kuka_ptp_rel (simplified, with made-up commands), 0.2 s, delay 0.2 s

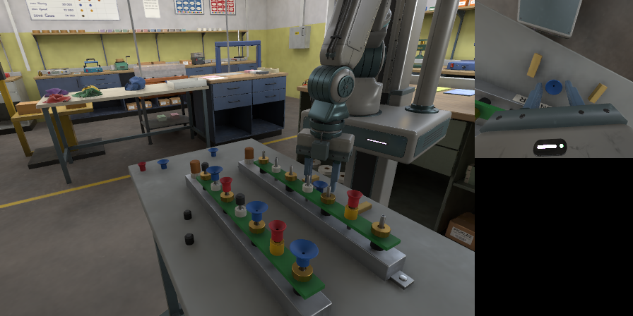R joints -35 34 -19 132 33 18 -32, 406 117 25, 0 -1 -100, -33 94 0, 46. Torso joints 529. Base. Camera 887 412 326, -58 -72 -40, -77 64 -4

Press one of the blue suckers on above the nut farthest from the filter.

PTP_REL {A1 0.13, A2 0.15, A3 0.14, A4 -0.06, A5 0.07, A6 -0.10, A7 -0.08}
